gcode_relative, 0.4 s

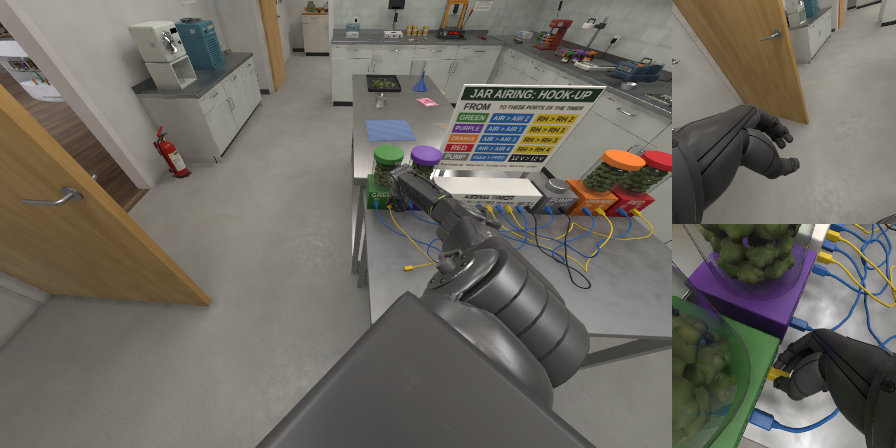R 450 -656 47, 59 4 -81, -65 -57 -50, 7, tips 10 30 103, 20 49 105, 4 50 104, -8 36 47, -18 35 42. L 333 402 140, 4 -38 -93, -100 -8 -1, 21, tips 12 -22 105, 20 -56 106, 5 -56 105, -8 -34 56, -18 -33 50. Base. Head -42 48. Camera 106 -50 661, 50 -45 -74, -67 -74 0

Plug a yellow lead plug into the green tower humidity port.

T1 G91 G1 X-9.8 Y-0.5 Z8.5 A0.0 B0.0 C0.0 S11.2
T1 M100 (thumb) -7.0 -36.6 19.5
T1 M100 (index) 3.1 20.9 9.1
T1 M100 (middle) -0.2 19.2 9.4
T2 G91 G1 X1.8 Y-1.4 Z0.0
M100 (base) 0.4 -0.2 0.0
